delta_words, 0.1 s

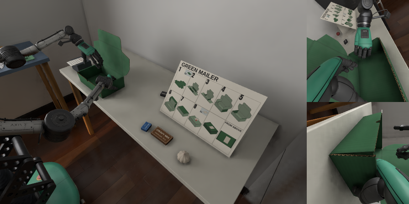R -239 649 871, 47 74 47, -71 0 71, 3, tips 14 39 123, 26 56 124, 4 57 124, -13 58 121, -28 58 109. L -391 538 970, 6 100 7, -89 3 45, 96, tips 15 12 123, 21 -106 124, 4 -106 125, -13 -106 121, -28 -105 102. Base. Camera 1477, 1 66 75, 100 -1 0

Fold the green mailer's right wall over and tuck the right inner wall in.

R down 7 tipaway 0 close 3t499500500i495499499m500500501r500501500l500501500 L right 1 down 1 away 1 tipaway 0t500500500i500500500m500501500r500500500l500500500 B500500500
